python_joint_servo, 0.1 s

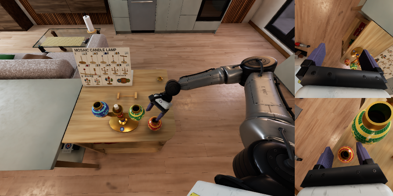R joints 76 73 -101 121 116 -42 114, 381 -242 199, -2 71 -70, 100 3 0, 65. L joints 116 64 -96 119 108 -99 124, 420 310 445, 0 0 -100, 93 -36 0, 94. Torso joints 398. Base. Camera 212 -46 754, 40 -36 -84, -66 -75 0
right.servo_j([1.318, 1.279, -1.769, 2.118, 2.020, -0.737, 1.998])
right.gripper.move(0.065)
left.servo_j([2.019, 1.117, -1.683, 2.073, 1.883, -1.729, 2.171])
left.gripper.move(0.094)
torso.move(0.398)
base.move(0.000, 0.000, 0.000)

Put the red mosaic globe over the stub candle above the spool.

right.servo_j([1.256, 1.273, -1.778, 2.083, 2.039, -0.732, 1.887])
